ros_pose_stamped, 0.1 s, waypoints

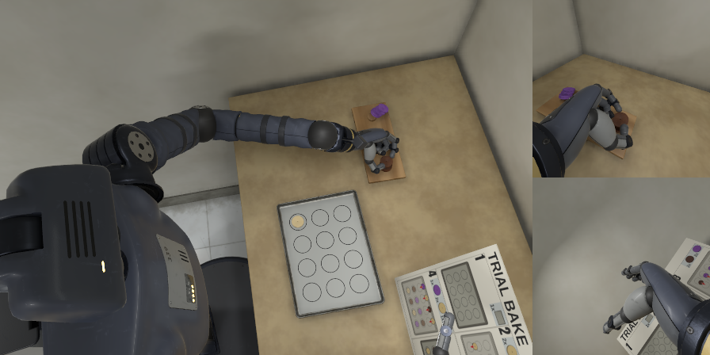R 556 -246 369, 81 56 17, 55 -83 11, 96, tips 15 -12 123, 21 106 124, 4 106 125, -13 107 122, -28 104 102. L 636 200 58, 35 -57 -74, -85 -52 0, 17, tips 17 -21 107, 18 -62 108, 6 -43 70, -10 -41 62, -21 -40 56. Camera 320 -185 1091, -1 40 -92, 95 -27 -12
right_pose: {position: {x: 0.5563, y: -0.2463, z: 0.3695}, orientation: {x: -0.602, y: -0.225, z: -0.743, w: 0.188}}
right_gripper: {position: 0.0960}
right_thumb: {thumb_x: 0.0149, thumb_y: -0.0120, thumb_z: 0.1231}
right_index: {index_x: 0.0211, index_y: 0.1057, index_z: 0.1242}
right_middle: {middle_x: 0.0039, middle_y: 0.1063, middle_z: 0.1253}
right_ring: {ring_x: -0.0125, ring_y: 0.1067, ring_z: 0.1216}
right_little: {little_x: -0.0281, little_y: 0.1044, little_z: 0.1022}
left_pose: {position: {x: 0.6360, y: 0.1995, z: 0.0578}, orientation: {x: 0.813, y: -0.458, z: 0.314, w: 0.175}}
left_gripper: {position: 0.0166}
left_thumb: {thumb_x: 0.0169, thumb_y: -0.0212, thumb_z: 0.1066}
left_index: {index_x: 0.0179, index_y: -0.0621, index_z: 0.1081}
left_middle: {middle_x: 0.0063, middle_y: -0.0435, middle_z: 0.0700}
left_ring: {ring_x: -0.0096, ring_y: -0.0411, ring_z: 0.0622}
left_little: {little_x: -0.0210, little_y: -0.0396, little_z: 0.0559}

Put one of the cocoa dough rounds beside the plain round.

right_pose: {position: {x: 0.5562, y: -0.2463, z: 0.3698}, orientation: {x: -0.602, y: -0.226, z: -0.743, w: 0.188}}
left_pose: {position: {x: 0.6283, y: 0.1963, z: 0.0597}, orientation: {x: 0.813, y: -0.458, z: 0.314, w: 0.175}}
left_gripper: {position: 0.0138}
left_thumb: {thumb_x: 0.0166, thumb_y: -0.0209, thumb_z: 0.1060}
left_index: {index_x: 0.0184, index_y: -0.0589, index_z: 0.1067}
left_middle: {middle_x: 0.0062, middle_y: -0.0435, middle_z: 0.0701}
left_ring: {ring_x: -0.0097, ring_y: -0.0408, ring_z: 0.0623}
left_little: {little_x: -0.0211, little_y: -0.0395, little_z: 0.0561}
